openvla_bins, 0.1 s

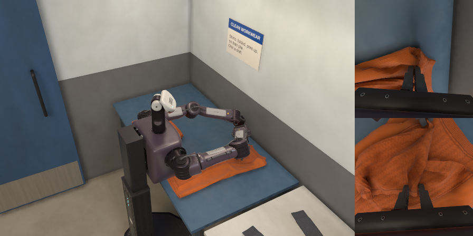R 411 265 2040, 7 66 75, 97 13 -20, 20. L 476 191 2147, 33 83 45, 94 -34 -7, 3. Base. Camera 2237, -1 -81 -58

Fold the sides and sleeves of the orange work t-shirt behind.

128 128 128 128 128 128 53 128 128 128 128 128 128 13 128 128 128
